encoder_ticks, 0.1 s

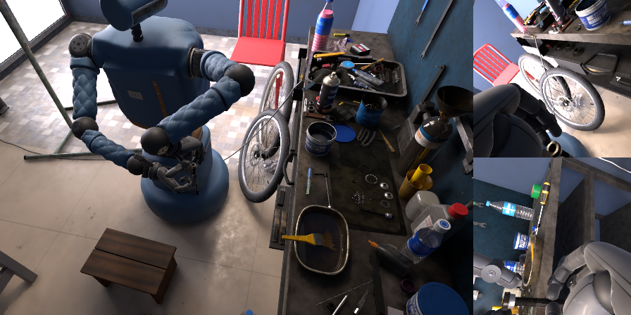R joints 68 -7 -75 68 -70 15 -122, 502 311 84, -42 88 22, 77 47 -43, 0, tips 17 36 108, 24 52 109, 6 45 63, -14 43 56. L joints 132 37 -121 85 128 -115 -158, 504 308 142, 0 -1 -100, 94 -33 0, 24, tips 17 -27 124, 25 -67 125, 6 -67 125, -13 -40 67. Torso joints 212. Camera 1057 563 876, -63 -13 -76, -20 98 0
2818,1964,1195,2821,1254,2218,664,0,17,36,108,24,52,109,6,45,63,-14,43,56,3548,2467,671,3010,3501,737,248,24,17,-27,124,25,-67,125,6,-67,125,-13,-40,67,212

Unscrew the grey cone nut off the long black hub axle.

2819,1965,1194,2822,1254,2217,665,0,23,51,102,23,33,91,6,45,63,-13,43,56,3547,2466,672,3010,3501,738,251,18,17,-32,124,24,-61,125,6,-61,125,-13,-40,66,212
